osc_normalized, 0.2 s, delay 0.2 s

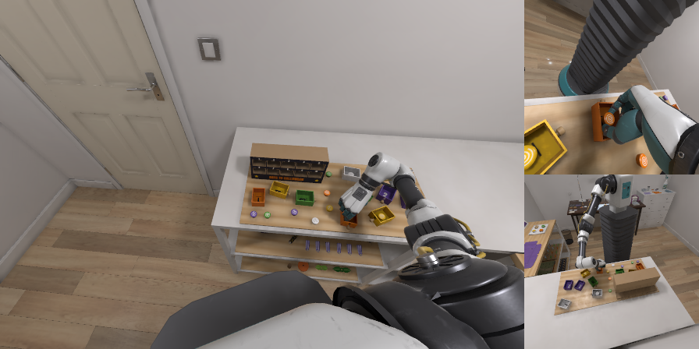R 302 -455 37, 0 0 -100, -42 91 0, 12, tips 15 28 124, 15 64 125, 7 45 67, -10 41 59, -22 41 54. Base. Camera 63 -30 745, 59 -19 -78, -31 -95 0

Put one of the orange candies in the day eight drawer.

[0.000, 0.000, 0.000, 0.000, 0.000, 0.000, 0.68, 0.000, -0.027, 0.001, -0.001, 0.034, 0.002, 0.000, 0.000, 0.000, 0.000, 0.000, 0.000, 0.000, 0.000, 0.000, 0.000, 0.000, 0.000]
